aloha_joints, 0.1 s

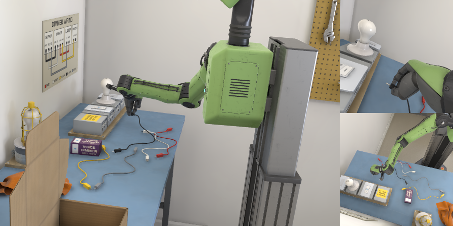R joints 12 51 78 -98 100, 405 -645 80, 4 -23 -97, -38 -90 20, 6, tips 15 37 124, 23 58 125, 5 57 125, -10 44 55. Torso joints 703. Base. Camera 263 1314 701, -2 -95 -30, -100 -1 9
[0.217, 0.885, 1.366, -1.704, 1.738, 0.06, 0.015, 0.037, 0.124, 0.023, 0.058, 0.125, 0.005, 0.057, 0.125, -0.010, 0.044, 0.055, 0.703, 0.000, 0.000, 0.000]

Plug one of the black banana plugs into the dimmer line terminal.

[0.040, 0.919, 1.581, -1.661, 1.715, 0.00, 0.018, 0.063, 0.112, 0.021, 0.045, 0.120, 0.005, 0.045, 0.119, -0.010, 0.044, 0.055, 0.703, 0.000, 0.000, 0.000]
